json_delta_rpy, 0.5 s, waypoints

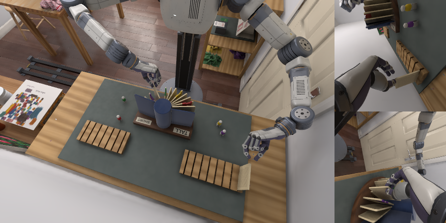R 472 -72 1027, 34 30 -89, -59 81 5, 0, tips 14 40 125, 23 54 125, 6 55 125, -10 43 56, -22 41 51. L 692 412 1017, 86 -7 -51, 8 100 -1, 15, tips 15 -32 125, 24 -62 126, 6 -62 125, -10 -40 66, -21 -39 60. Base. Camera 910 128 1678, -43 -13 -89, -27 96 -1

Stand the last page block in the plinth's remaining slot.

{"right": {"position": {"x": 13.0, "y": 5.1, "z": -15.3}, "rotation": {"roll": 0.8, "pitch": -1.2, "yaw": 0.1}, "thumb": {"thumb_x": 1.5, "thumb_y": 17.3, "thumb_z": -6.3}, "index": {"index_x": -1.5, "index_y": -7.8, "index_z": -3.1}, "middle": {"middle_x": -0.4, "middle_y": -8.2, "middle_z": -4.2}, "ring": {"ring_x": -0.3, "ring_y": 0.3, "ring_z": -0.1}, "little": {"little_x": 0.4, "little_y": 0.0, "little_z": 0.0}}, "left": {"position": {"x": 0.1, "y": 0.3, "z": -0.1}, "thumb": {"thumb_x": 0.1, "thumb_y": -0.2, "thumb_z": 0.0}, "index": {"index_x": 0.0, "index_y": -0.1, "index_z": 0.0}, "middle": {"middle_x": 0.0, "middle_y": -0.6, "middle_z": 0.0}, "ring": {"ring_x": 0.0, "ring_y": 0.2, "ring_z": -0.6}, "little": {"little_x": 0.2, "little_y": 0.0, "little_z": 0.0}}, "base": {"forward": 0.0, "left": -0.4, "turn_left": 0.0}}
